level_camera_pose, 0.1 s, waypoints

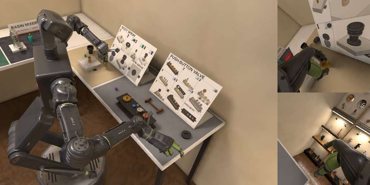R 223 910 608, 45 88 -14, 78 -47 -41, 95, tips 15 -9 124, 24 99 126, 6 103 126, -10 40 66, -21 40 59. L -179 982 1414, 0 100 1, 10 1 -99, 26, tips 15 -25 124, 24 -65 125, 6 -67 125, -10 -41 57, -22 -41 51. Base. Camera 1037, 5 66 75, 100 -8 0
R556727402545588486578453459095t500500500i500500500m500500500r500500500l500500500 L455745604500600501510501401026t500500500i500500500m500500500r500500500l500500500 B500500500

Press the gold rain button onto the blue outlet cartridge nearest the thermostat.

R556727402545588486578453459096t500501500i500504499m500501500r500499500l499500500 L458740599500600501498501400012t502480494i498510497m500510496r500499499
